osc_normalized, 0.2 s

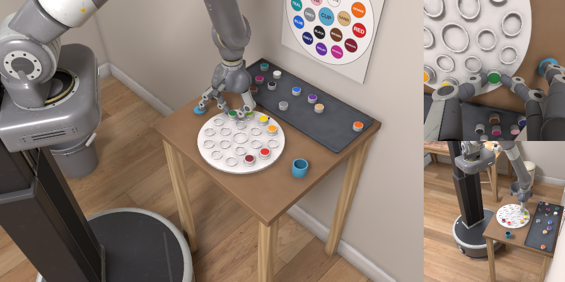R 516 132 837, -1 2 -100, -70 71 2, 21, tips 0 -24 175, 30 95 176, 0 20 177, -30 95 176. Base. Camera 313 -786 1687, 10 69 -72, 98 -21 -7

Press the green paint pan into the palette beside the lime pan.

[0.004, 0.001, 0.016, 0.000, 0.000, 0.000, 0.82, 0.000, -0.148, 0.059, 0.000, 0.000, 0.000, 0.000, 0.224, 0.106, 0.000, 0.000, 0.000, 0.000, 0.000, 0.000]
